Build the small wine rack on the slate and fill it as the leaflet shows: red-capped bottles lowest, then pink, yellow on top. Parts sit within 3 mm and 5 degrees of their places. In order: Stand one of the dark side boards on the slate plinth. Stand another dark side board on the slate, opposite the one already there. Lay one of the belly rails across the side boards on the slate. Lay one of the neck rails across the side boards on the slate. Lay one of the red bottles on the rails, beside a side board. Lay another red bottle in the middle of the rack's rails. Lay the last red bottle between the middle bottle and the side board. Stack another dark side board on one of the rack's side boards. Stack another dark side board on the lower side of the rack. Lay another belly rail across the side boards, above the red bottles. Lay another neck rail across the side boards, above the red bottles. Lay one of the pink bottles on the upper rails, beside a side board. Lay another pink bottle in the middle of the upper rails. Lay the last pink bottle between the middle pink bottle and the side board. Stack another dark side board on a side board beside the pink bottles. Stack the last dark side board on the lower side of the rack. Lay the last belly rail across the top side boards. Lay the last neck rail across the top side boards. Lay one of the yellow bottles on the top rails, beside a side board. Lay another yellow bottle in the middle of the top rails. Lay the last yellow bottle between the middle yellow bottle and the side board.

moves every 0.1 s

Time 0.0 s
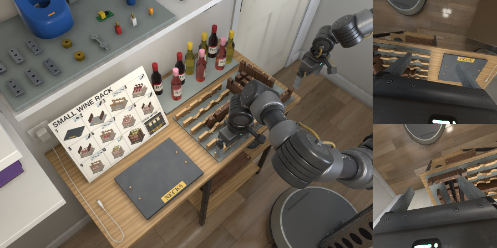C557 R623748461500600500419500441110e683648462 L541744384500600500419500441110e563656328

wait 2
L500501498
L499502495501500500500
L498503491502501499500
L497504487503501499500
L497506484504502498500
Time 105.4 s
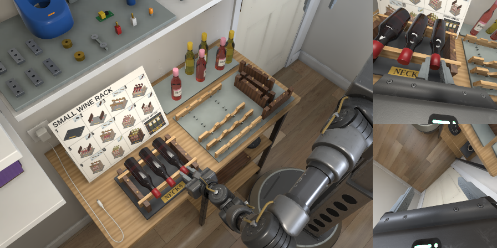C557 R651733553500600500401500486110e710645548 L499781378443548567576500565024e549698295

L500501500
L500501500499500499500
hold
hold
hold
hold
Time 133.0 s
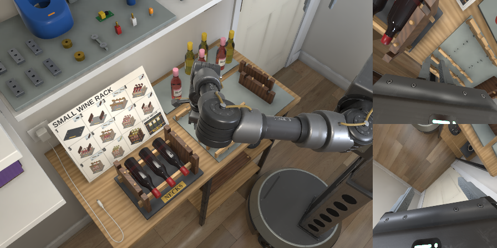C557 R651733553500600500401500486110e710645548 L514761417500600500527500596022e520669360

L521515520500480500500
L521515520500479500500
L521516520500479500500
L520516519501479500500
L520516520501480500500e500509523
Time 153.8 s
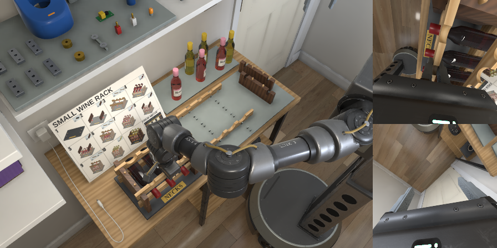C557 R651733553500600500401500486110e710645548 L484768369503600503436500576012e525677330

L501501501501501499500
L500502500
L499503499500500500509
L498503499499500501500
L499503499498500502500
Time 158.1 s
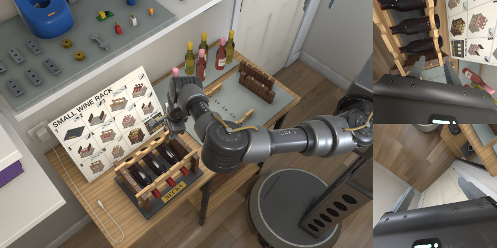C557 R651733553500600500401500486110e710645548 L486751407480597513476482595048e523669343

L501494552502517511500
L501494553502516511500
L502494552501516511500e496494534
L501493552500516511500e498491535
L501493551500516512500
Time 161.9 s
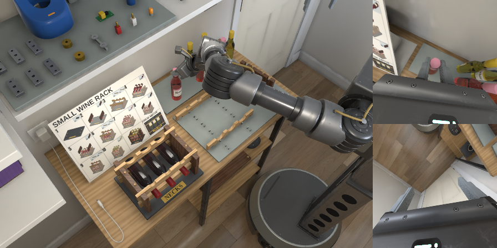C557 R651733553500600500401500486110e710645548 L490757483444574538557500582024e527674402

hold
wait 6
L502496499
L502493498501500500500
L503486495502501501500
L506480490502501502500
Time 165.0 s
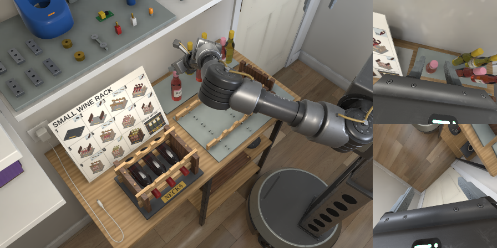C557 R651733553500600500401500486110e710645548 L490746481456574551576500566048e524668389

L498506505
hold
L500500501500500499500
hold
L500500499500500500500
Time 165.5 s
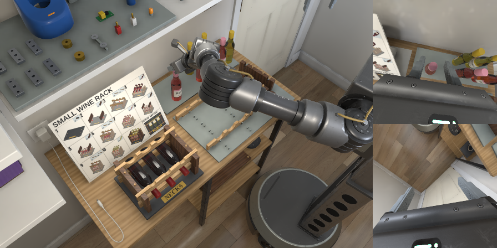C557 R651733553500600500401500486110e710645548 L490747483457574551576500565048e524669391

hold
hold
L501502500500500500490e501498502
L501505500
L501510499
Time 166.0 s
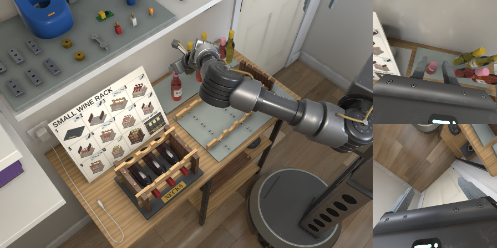C557 R651733553500600500401500486110e710645548 L490749482457574551576500565038e524669391

L500514499
L499518499
L499517499
L500513499
L501507500
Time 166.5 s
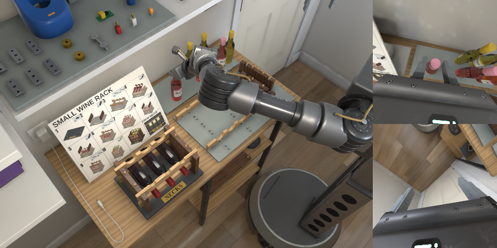C557 R651733553500600500401500486110e710645548 L490756482457574551576500565038e523674392

L501503500
hold
hold
L499500500500500500463
hold
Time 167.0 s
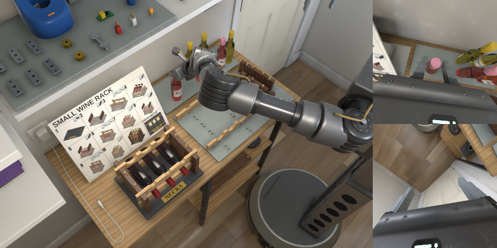C557 R651733553500600500401500486110e710645548 L490757482457574551576500565038e523675392

hold
hold
hold
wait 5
L500498499
L501495497501500501500
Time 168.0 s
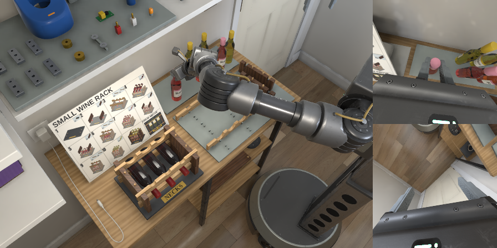C557 R651733553500600500401500486110e710645548 L490757482457574551576500565023e523675392

L503487494
L506479490502500502500
L510473482504500503500
L514471473506500505500e497482464
L516470464507500506500e496489450
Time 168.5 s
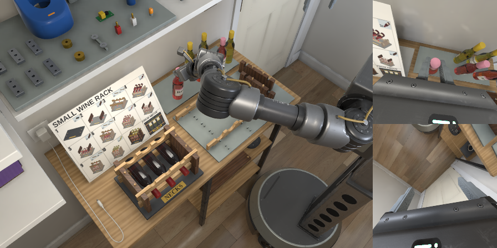C557 R651734553500600499401500486110e710645548 L493748475453569555576500565023e522669381

L516471456508500507500e495501440
L514472452509500508500e498506432
L510474450510500508500e503507431
L507475449510501508500e509511426
L503476448509501508500
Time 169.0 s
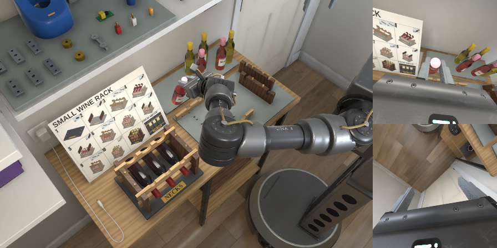C557 R651733553500600499401500486110e710645548 L498734451445553564576500565023e521670348

L499476448509500508500
L496477447509500508500
L492479447509500508500
L488480447509500508500
L485482448509500508500
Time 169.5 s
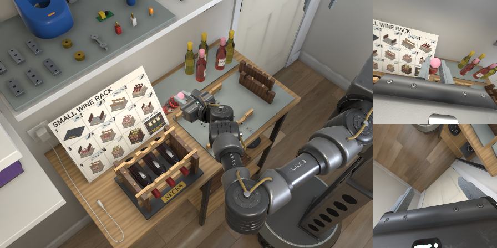C557 R651733553500600500401500486110e710645548 L494723422439534572576500564023e535684311

L483485448509500508500
L481490449508500508500
L479497451507499508500
L478501456506499506500
L477504461505500505500
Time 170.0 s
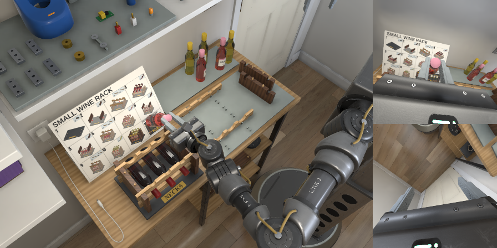C557 R651733553500600500401500486110e710645548 L484720400437519575576500564023e553692291

L475504465504500504500e514506491
L473505466e509506494
L469505465e504504498
L466509464501499501500
L467513466
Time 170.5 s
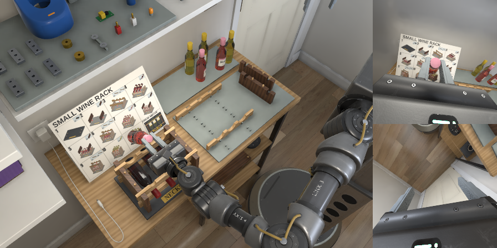C557 R651733553500600500401500486110e710645548 L467724380436514576577500564023e557694288

L472518471
L479519480500499501500
L487518488
L494512495
L499507498
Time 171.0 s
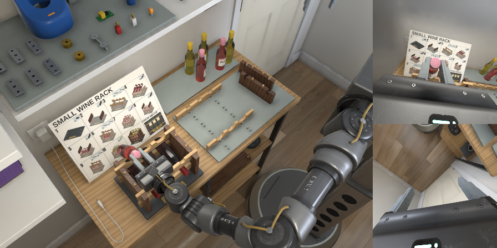C557 R651733553500600500401500486110e710645548 L459733373436514575576501565023e552693292

hold
hold
hold
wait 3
L501497500
hold
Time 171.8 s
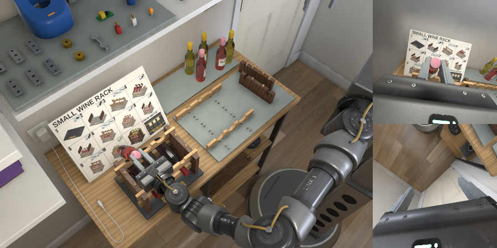C557 R651733553500600500401500486110e710645548 L459734373436514575576500565023e551693292

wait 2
L502499500
L503500498
L506503495500500500500
L509507491499501499500
L513512487498501497500e509498491
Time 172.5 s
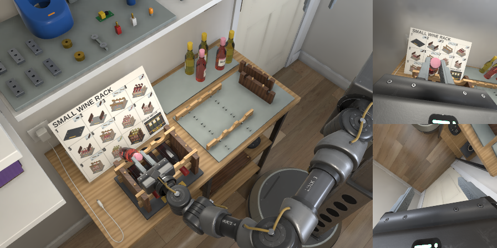C557 R651733553500600500401500486110e710645548 L461735371436516575576500565023e553693291

L516516483496500496500e512496490
L519527479491500492500e517497488
L519531478489500491500
L518534479489500490500
L517538481489500490500
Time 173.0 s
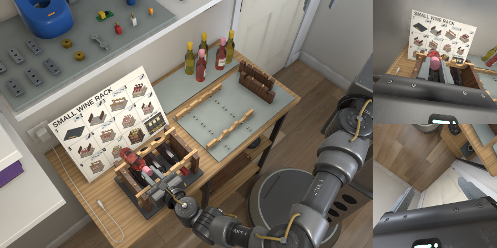C557 R652733553500600500401500486110e710645548 L469747362438530573576500564024e559692286

L512535486490500490500
L510533489491500491500
L506526493492500493500
L505521495494500495500
L503513498496500496500
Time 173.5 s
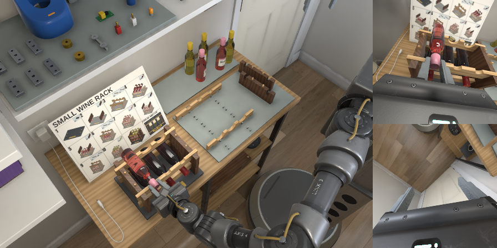C557 R651733553500600500401500486110e710645548 L473761356442546568576500565022e559691287

L502509498
hold
hold
hold
L500501500497500498512
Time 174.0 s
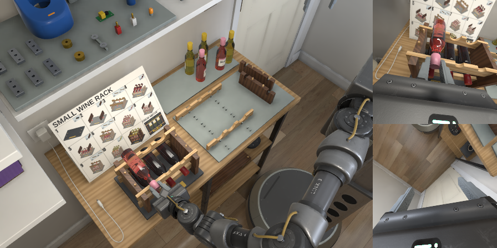C557 R651733553500600500401500486110e710645548 L473763356443548567576500565024e558691287

hold
L500501500
hold
hold
hold
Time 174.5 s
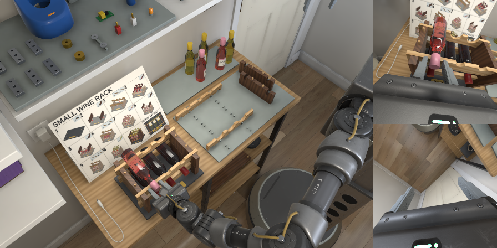C557 R651733553500600500401500486110e710645548 L473764356444550566576500565036e558691287

hold
hold
hold
L500501500
hold
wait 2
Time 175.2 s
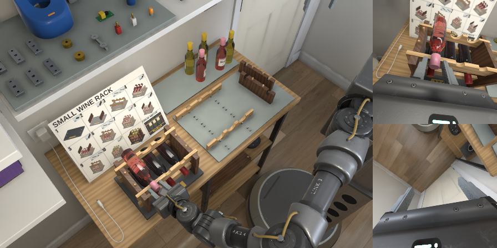C557 R651733553500600500401500486110e710645548 L473764356444550566576500565036e558691287

L500497500501500500512
L500493500
L500486501500500500500
L501480503
L503474509
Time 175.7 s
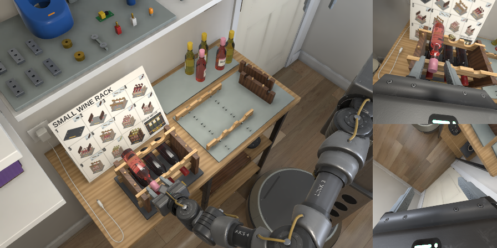C557 R651733553500600500401500486110e710645548 L473759357444550566576500565048e560691286

L505473517499500499500
L508478528
L510485539498500499500e493502505
L512492549498501498500e485504510
L513495554498501498500
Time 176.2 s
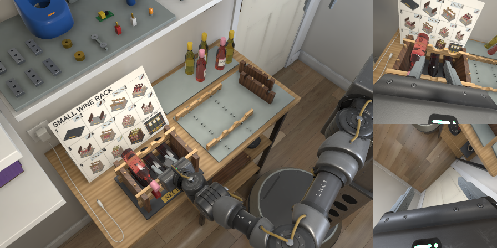C557 R652733553500600500401500486110e710645548 L478749375445553565576500565048e559691286

L515498556497500497500
L516498557497500497500
L516497558497500498500
L516497557498500498500
L516497558498500498500
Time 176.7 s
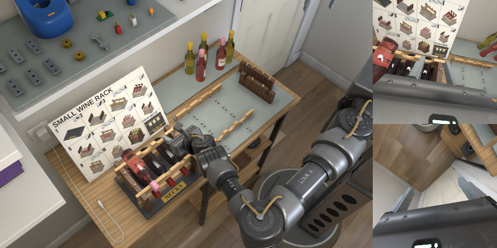C557 R651733553500600500401500486110e710645548 L487748403447558562576500565048e543690300

L516497557498500498500
L516497558497500498500e462493550
L515497557497500498500e464490555
L515497558497500498500
L516497557497500497500
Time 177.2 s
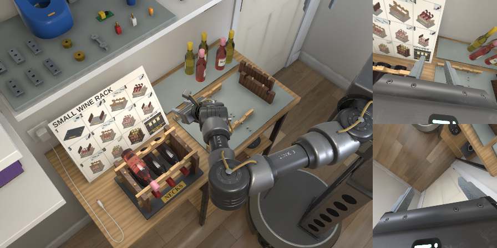C557 R651733553500600500401500486110e710645548 L496747432449563559576500565048e526687326

L516497558498500497500
L515497557498500498500
L516497557497500498500e486484572
L516496557497500498500
L516497558497500498500
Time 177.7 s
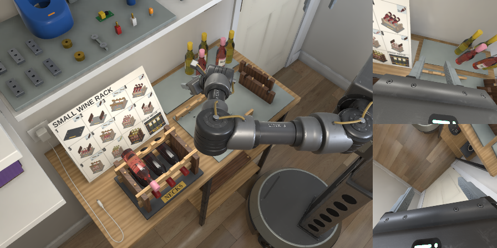C557 R651733553500600500401500486110e710645548 L504745461452567557576500565048e518681361

L516497558497500498500
L516497557497500498500
L516497556498500498500
L516497556498500497500e515494561
L516498556498500498500e519495560
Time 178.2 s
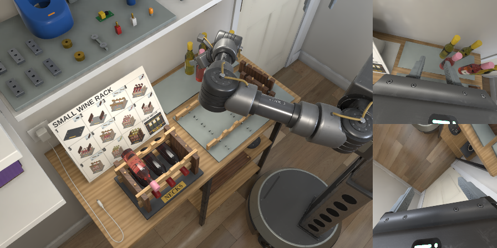C557 R651733553500600500401500486110e710645548 L513744490455572553576500564048e523678394

L515500552498500498500e521497555
L514504546498500499500
L510506535499500499500
L507508525499500499500
L503507514
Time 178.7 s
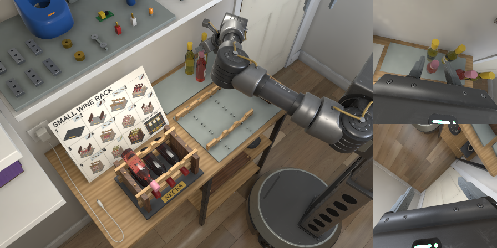C557 R652733553500600500401500486110e710645548 L519747510457574551576500565048e534679415

L501505507
L500503502
hold
L501500500
hold
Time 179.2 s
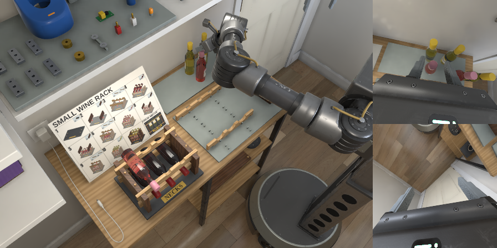C557 R651733553500600500401500486110e710645548 L520748511457574551576500565048e535680417

hold
L499502500500500500490
L499505500
L499510500
L499514500
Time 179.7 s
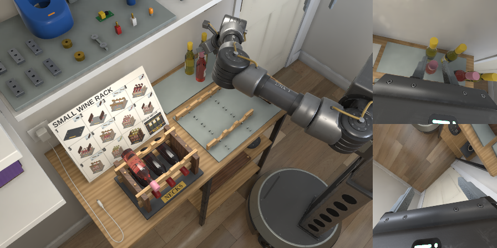C557 R651733553500600500401500486110e710645548 L519750511457574551576500565038e535681418

L499517500
L500517500
L500513500
L500508500
hold
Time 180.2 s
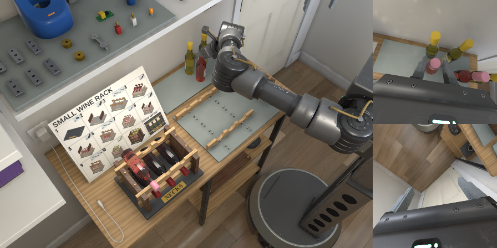C557 R651733553500600500401500486110e710645548 L519757511457574551576500565038e535686418

hold
hold
L500500500500500500462
hold
hold
hold
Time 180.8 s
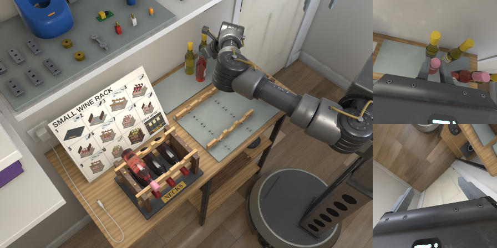C557 R651733553500600500401500486110e710645548 L519757511456574551576500565024e535686418

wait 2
L500497498
L500494497501500500500
L498487492501500501500
L496481485502500502500
L493475473504500503500
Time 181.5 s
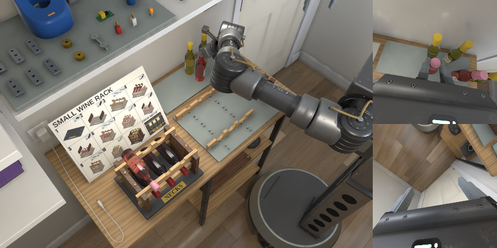C557 R651734553500600499401500486110e710645548 L518753508456573552576500565024e533684415

L490475463505500504500
L487477454506500506500
L485480448507500507500
L485483444508500507500e481495436
L485484444508500506500e485499432
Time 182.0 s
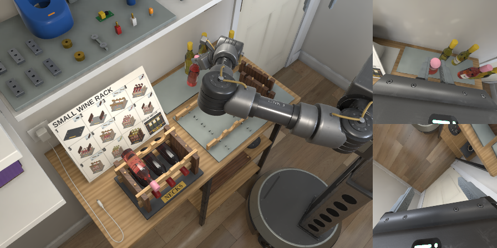C557 R651733553500600499401500486110e710645548 L511743486449562560576500565024e522679389

L485484444508500506500e490502428
L484485443508500507500e495507424
L484485443508500508500
L484486442508500507500
L484486443508500507500
